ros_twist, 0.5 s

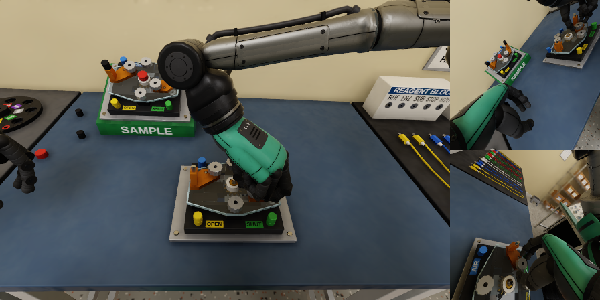R 379 -151 81, -2 -2 -100, -63 -77 3, 29, tips 15 25 124, 24 69 125, 6 69 125, -10 41 64, -22 40 58. L 428 205 109, 0 0 -100, -77 64 0, 21, tips 15 -28 125, 24 -65 126, 6 -64 126, -10 -40 66, -22 -39 60. Base. Head -16 32. Camera 176 -24 379, 69 -23 -69, -26 -96 6

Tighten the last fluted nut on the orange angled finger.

right_twist: {linear: {x: 0.000, y: 0.001, z: -0.001}, angular: {x: 0.00, y: 0.00, z: -0.11}}
right_gripper: {position: 0.020}
right_thumb: {thumb_x: 0.000, thumb_y: 0.012, thumb_z: 0.000}
right_index: {index_x: -0.002, index_y: -0.007, index_z: 0.000}
right_middle: {middle_x: 0.000, middle_y: -0.007, middle_z: 0.000}
right_ring: {ring_x: 0.001, ring_y: -0.001, ring_z: 0.004}
right_little: {little_x: 0.000, little_y: 0.001, little_z: 0.002}
left_twist: {linear: {x: 0.000, y: 0.000, z: 0.000}, angular: {x: 0.00, y: 0.00, z: 0.00}}
left_gripper: {position: 0.021}
left_thumb: {thumb_x: 0.000, thumb_y: 0.000, thumb_z: 0.000}
left_index: {index_x: 0.000, index_y: 0.000, index_z: 0.000}
left_middle: {middle_x: 0.000, middle_y: 0.000, middle_z: 0.000}
left_ring: {ring_x: 0.000, ring_y: 0.000, ring_z: 0.000}
left_little: {little_x: 0.000, little_y: 0.000, little_z: 0.000}
cmd_vel: {linear: {x: 0.000, y: 0.000}, angular: {z: 0.000}}
head: {pan: 0.00, tilt: 0.00}
